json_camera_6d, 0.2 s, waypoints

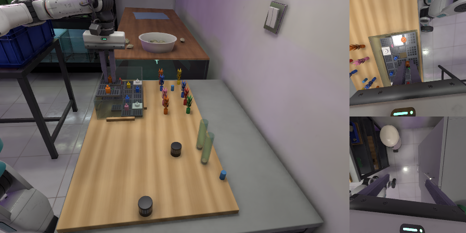R -113 322 -20, -6 80 59, -8 59 -80, 128. L -245 -145 768, -7 80 59, -99 3 -16, 14. Base. Camera 486, 6 -80 -59
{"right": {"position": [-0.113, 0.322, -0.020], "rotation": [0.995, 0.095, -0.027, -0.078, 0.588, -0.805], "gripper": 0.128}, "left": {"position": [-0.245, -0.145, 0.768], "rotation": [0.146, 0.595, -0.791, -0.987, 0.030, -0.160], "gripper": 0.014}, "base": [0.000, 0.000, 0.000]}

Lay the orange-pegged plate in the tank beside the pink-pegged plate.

{"right": {"position": [-0.113, 0.321, -0.020], "rotation": [0.995, 0.095, -0.027, -0.078, 0.588, -0.805], "gripper": 0.128}, "left": {"position": [-0.247, -0.113, 0.792], "rotation": [0.141, 0.595, -0.791, -0.988, 0.031, -0.152], "gripper": 0.000}, "base": [0.000, 0.000, 0.000]}
